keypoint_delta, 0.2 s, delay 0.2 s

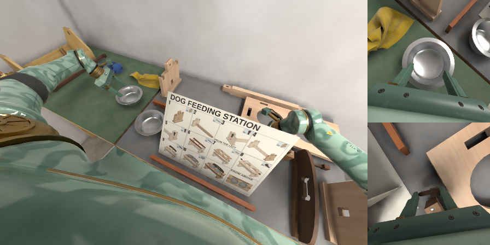R 339 527 248, -19 97 18, 69 0 72, 51. L -355 489 532, 50 87 3, 7 0 -100, 74. Base. Camera 574, 0 84 54, 100 0 0

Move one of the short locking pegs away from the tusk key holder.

R500493500507500508493500494 L500500500 B500500500
